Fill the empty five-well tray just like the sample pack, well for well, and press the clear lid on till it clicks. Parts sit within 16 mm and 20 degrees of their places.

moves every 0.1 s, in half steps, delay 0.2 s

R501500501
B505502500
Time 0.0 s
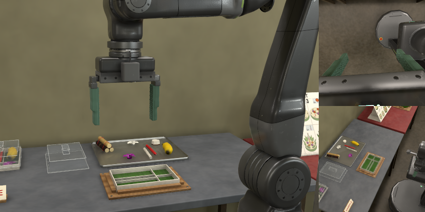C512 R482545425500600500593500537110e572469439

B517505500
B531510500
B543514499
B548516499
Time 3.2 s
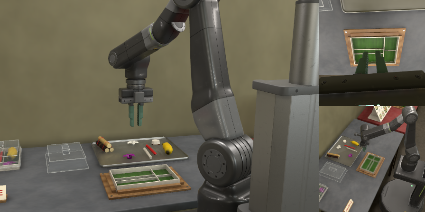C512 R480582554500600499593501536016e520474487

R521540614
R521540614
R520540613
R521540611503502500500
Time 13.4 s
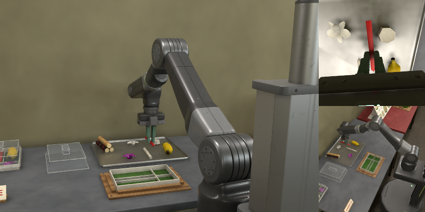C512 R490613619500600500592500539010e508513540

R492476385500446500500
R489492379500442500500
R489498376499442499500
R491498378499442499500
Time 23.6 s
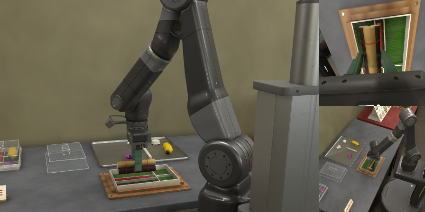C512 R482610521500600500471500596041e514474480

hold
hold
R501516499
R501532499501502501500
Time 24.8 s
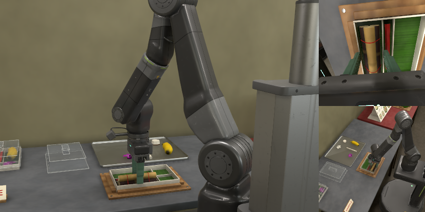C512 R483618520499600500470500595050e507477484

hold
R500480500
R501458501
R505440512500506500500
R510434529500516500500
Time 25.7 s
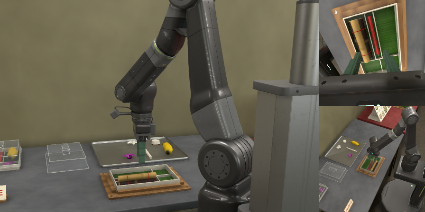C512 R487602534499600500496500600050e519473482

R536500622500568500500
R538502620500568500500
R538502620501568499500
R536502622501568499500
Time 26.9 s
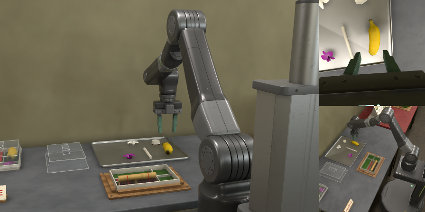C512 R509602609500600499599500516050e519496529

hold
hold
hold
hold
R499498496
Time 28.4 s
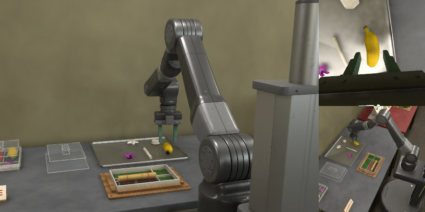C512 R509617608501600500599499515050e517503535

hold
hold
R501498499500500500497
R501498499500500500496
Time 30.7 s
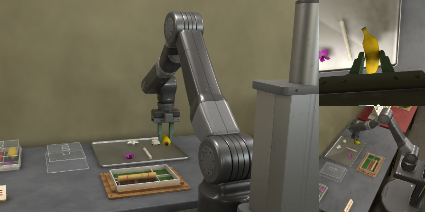C512 R504608597500600501591500541034e517493524

R452496392500424500500
R452498392497424500500
R453498391497424500500
R453498391500424500500
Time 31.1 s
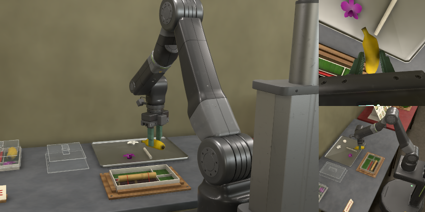C512 R492607570500600500547500588034e513485509

R452498392500424500500
R453502393499426501500
R457506401499432501500
R467514427499448501500
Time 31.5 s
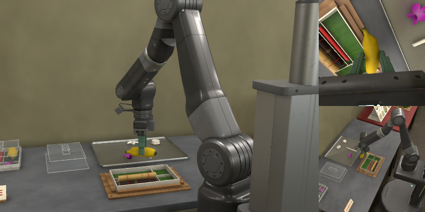C512 R482607549500600501497499600034e511479495

R480520455499468501500
R492514480499486501500
R499504493500496500500
hold
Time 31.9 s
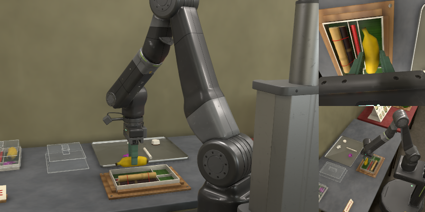C512 R477611538500600500469500595034e508479490

hold
hold
R501498501
R503498503
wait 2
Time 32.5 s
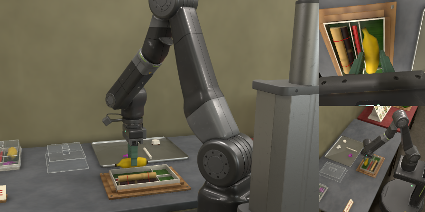C512 R477611538500600500470500595034e508479491

hold
R501518499500502500500
R501536499500504500500
R503536500
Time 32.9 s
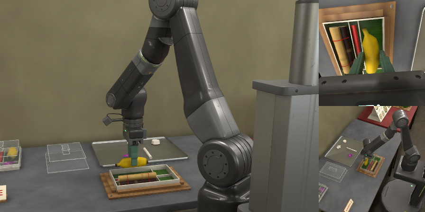C512 R477612538500600500470500595034e507479492

R503526500500500500510
R503514497500500500506
R501504499
hold
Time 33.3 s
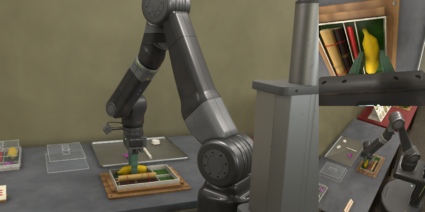C512 R477619538500600500471500596044e503482495

hold
hold
hold
hold
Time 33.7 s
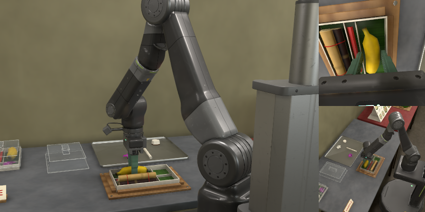C512 R477619539500600500471500596040e503482495

hold
R501482499
R501462499500502500500
R500448506500510500500
R499444517500522500523
R497456538500548500500
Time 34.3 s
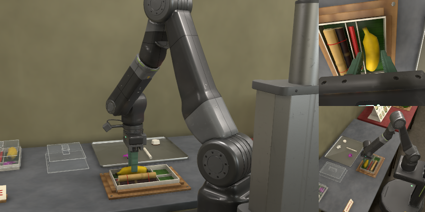C512 R477613539500600500473500596040e507479492

R494474558500572500500
R492490568500582500500
R492496568500584500500
R492498565500584500500
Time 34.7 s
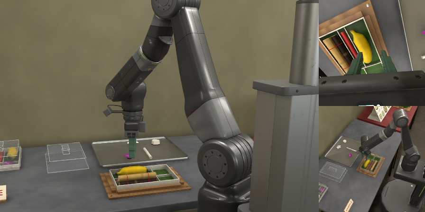C512 R476605549500600500515500599050e509480495

R492498565501582501500
R493500566501582501500
R495500565500584500500
R493500563501584499500
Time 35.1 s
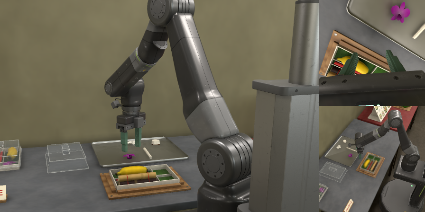C512 R474605564500600500571500570063e506485504

R492498565501584499500
R493498563500580500500
R495500559501576501500
R495500545501560501500
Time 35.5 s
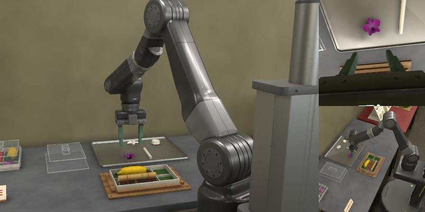C512 R472605578501600500599500513063e503491513

R496498531501540501500
R499498514500520500500
R501498501500506500500
R501498499
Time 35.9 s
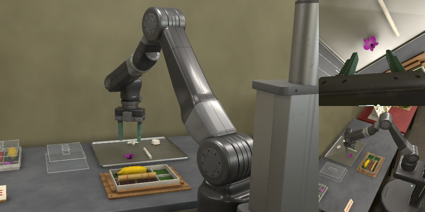C512 R471605588500600500596500473063e502495518

hold
R500502500501502499500
R500516500501518499500
R499536499500534500500
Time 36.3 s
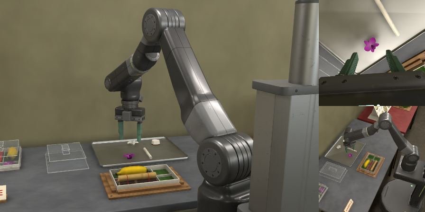C512 R471605588500600500596500472063e502495518

R499556499500536500500
R500568500501528501500
R501558499501516501500
R503538497500506500497
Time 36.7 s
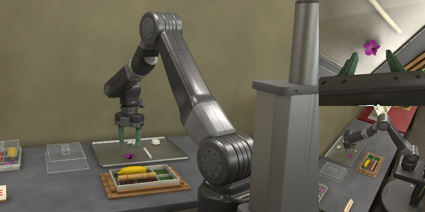C512 R470617588500600500586500449063e498500522

R501516499
R501504499
R501498499501498501497
hold
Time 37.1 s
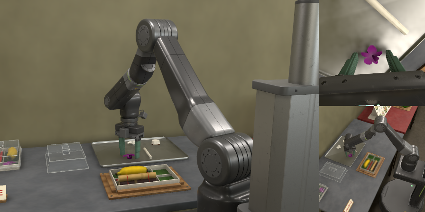C512 R470623588501600500585500447060e497502524

R501498499500500500497
hold
R501498499500500500497
R501498499
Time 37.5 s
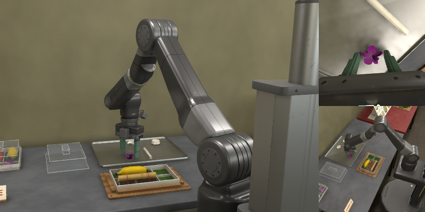C512 R470622588500600500585500448054e497502524

R501498499500500500497
hold
R501500499500500500497
hold
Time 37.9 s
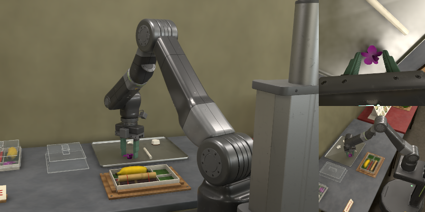C512 R470622588500600500585500448047e497502524

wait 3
R501478499
R503456494500496500500
R513440482500472500500
R525436466500446500500
R536454453500426500500
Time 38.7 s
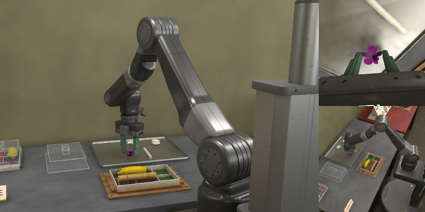C512 R471616587500600500587500451047e500497520

R540478446500416500500
R542494445500412500500
R540498444500410500500
R542498442499410499500
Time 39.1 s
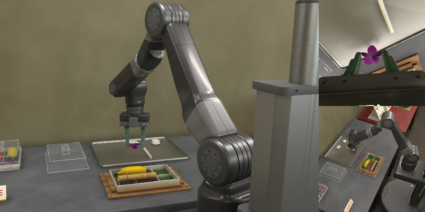C512 R479608577500600501600500507047e506488511

R542498442499412499500
R540500444500412500500
R540500444500410500500
R542498445500410500500
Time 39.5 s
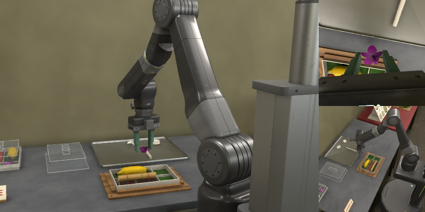C512 R489608563500600501566500575047e512482503

R542498445500412500500
R540502444500414500500
R537506446499418499500
R528514460499436499500
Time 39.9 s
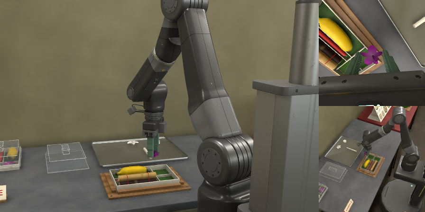C512 R497608552499600500513500599047e517478496

R519520474500458500500
R510514488500480500500
R504504496
hold
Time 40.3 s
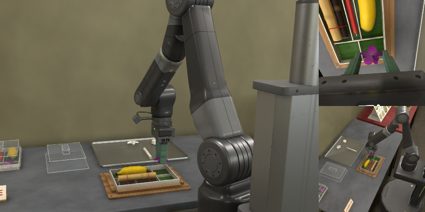C512 R502612545499600500471500596047e518477495

hold
R500518500
R501536501500498500500
R501536501
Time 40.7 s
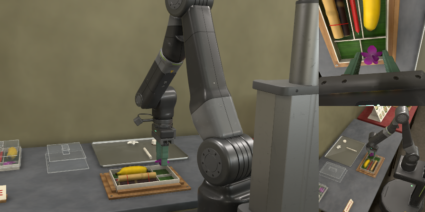C512 R502614544500600500470500595047e517478496

R501526499501500499506
R500514497
hold
R501498499
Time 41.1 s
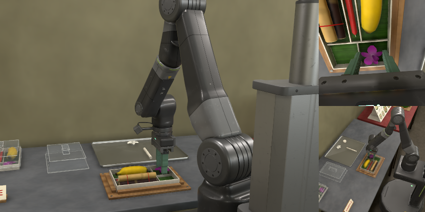C512 R502620545500600500469500595047e514481501

hold
hold
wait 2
R501480499
R501460501
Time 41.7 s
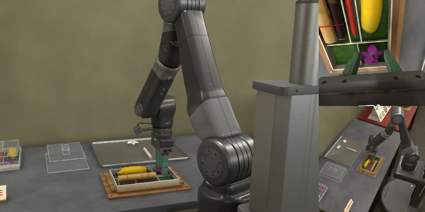C512 R502620545500600500469500595053e514481501

R499448514500506500500
R499444534500512500500
R496456572500522500500
R493474604500532500500
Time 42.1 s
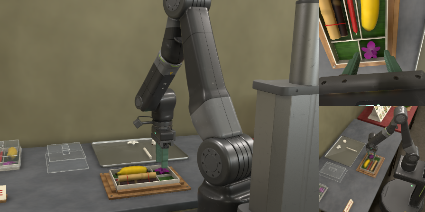C512 R502611547500600500472500596053e519477495

R493490621500538500500
R493496621500540500500
R493498621500538500500
R493498621501538501500
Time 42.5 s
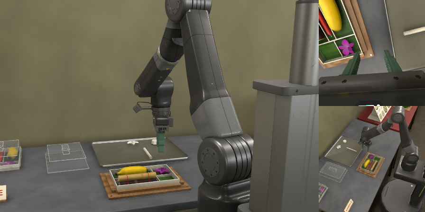C512 R500606570500600500497500600053e517483509

R493498621501538501500
R491498620503538500500
R491498620501538499500
R493498619500538500500
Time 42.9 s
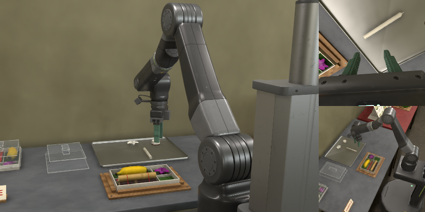C512 R498606598500600499526501596053e514495526

R493498619501538501500
R494498612503536500500
R495498586503528500500
R495498559503520500500
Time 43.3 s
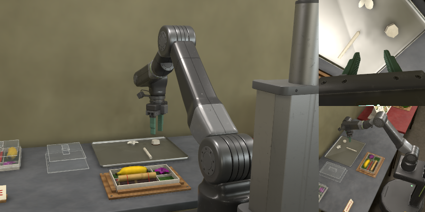C512 R496605625500600499553501585053e512514543

R497496530
hold
hold
hold
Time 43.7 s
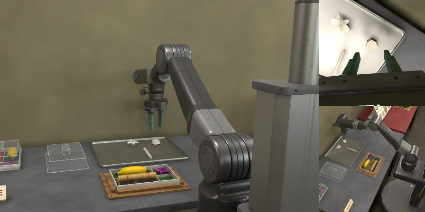C512 R496605636500600500563500577053e511521548

R500498500500500500500
R500510500
R501530499
R500548497
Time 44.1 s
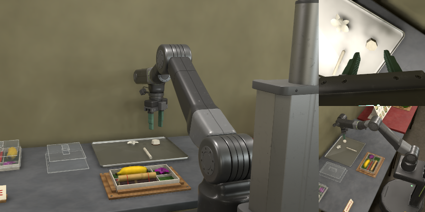C512 R496606636500600500563500577053e511522548

R500558497500498500500
R499556499
R500542500
R501524499
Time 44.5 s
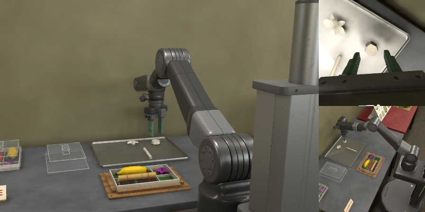C512 R496618636500600500563500578053e510527550

R501510499
R500500497
hold
R500496497500500500497
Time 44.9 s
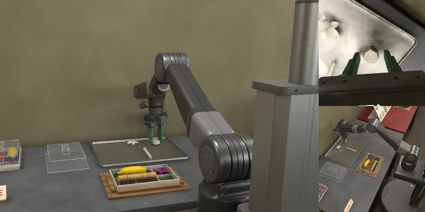C512 R496622636500600500563500578053e510528551

hold
hold
R501498499500500500497
R501498499500500500497
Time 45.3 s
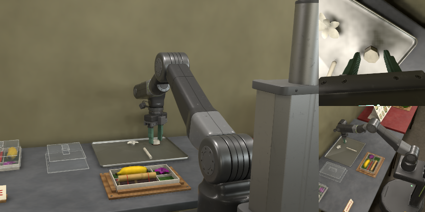C512 R496622636500600500563500578049e510528551

R500500497501500501497
R500500497501500501497
R501498499500500500497
R500498500500500500497
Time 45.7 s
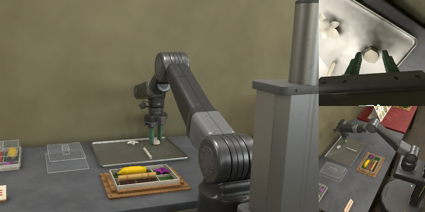C512 R496622636500600500563500578044e510528551

R500498497500500500497
R500498497500500500497
R500498497500500500497
R501498499500500500497
